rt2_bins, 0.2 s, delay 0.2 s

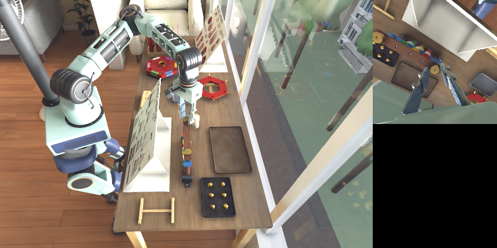R 416 -154 206, 0 0 -100, -42 91 0, 35. Base. Camera 140 -758 921, 27 60 -75, 92 -39 2

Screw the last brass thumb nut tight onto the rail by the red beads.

0 128 128 128 128 128 208 191 128 128 128
